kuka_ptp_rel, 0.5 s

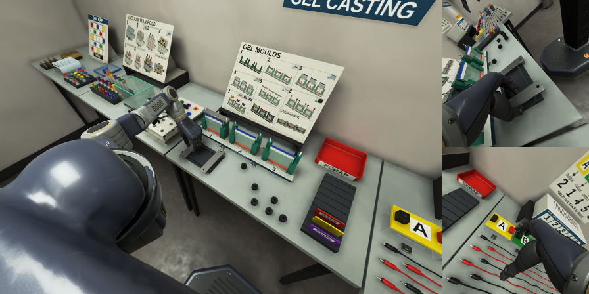R joints 80 66 -63 111 62 -87 17, 452 -359 203, 0 0 -100, 100 0 0, 96, tips 15 -12 123, 21 106 124, 4 106 125, -13 107 122, -28 104 102. L joints 68 70 -84 43 106 -95 -115, 433 467 21, -1 0 -100, -1 100 0, 24, tips 16 -27 124, 24 -67 125, 7 -66 125, -10 -40 64, -21 -39 58. Torso joints 559. Base. Head 37 49. Camera 95 48 618, 52 40 -75, 60 -80 0

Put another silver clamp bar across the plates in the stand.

L: PTP_REL {A1 1.92, A2 0.77, A3 1.48, A4 5.30, A5 0.20, A6 1.14, A7 6.64}
L: GRIP(9.1)
L: SET_thumb({thumb_x 0.1, thumb_y -2.7, thumb_z -1.0})
L: SET_index({index_x -0.5, index_y 2.2, index_z -0.6})
L: SET_middle({middle_x -0.4, middle_y 2.4, middle_z -0.9})
L: SET_ring({ring_x 0.1, ring_y 0.0, ring_z -4.2})
L: SET_little({little_x 0.1, little_y -1.1, little_z -2.7})
